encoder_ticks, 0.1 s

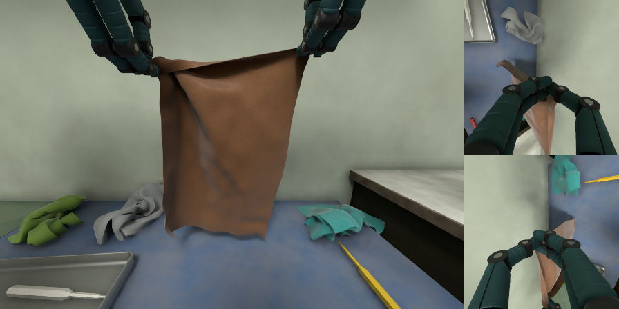R joints 102 58 -57 124 76 -100 -95, 448 -108 1178, 62 0 -78, -78 0 -62, 0, tips 0 -10 143, 12 -5 144, -12 -4 144. L joints 142 65 -111 129 83 -63 -86, 444 120 1151, 64 -1 -77, 77 0 64, 0, tips 0 16 143, 12 8 142, -12 5 144. Torso joints 487. Base. Head 0 14. Camera 202 0 1094, 97 0 -25, 0 -100 0
3210,2709,1403,3456,2918,916,970,0,0,-10,143,12,-5,144,-12,-4,144,3667,2782,789,3520,2989,1334,1075,0,0,16,143,12,8,142,-12,5,144,487,0,0,2048,2048,2210

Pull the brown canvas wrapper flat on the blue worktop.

3229,2719,1411,3486,2968,903,1001,0,0,2,136,12,-16,138,-12,-13,138,3697,2791,786,3551,3033,1330,1080,0,0,1,136,12,13,139,-12,16,138,486,0,0,2048,2048,2211
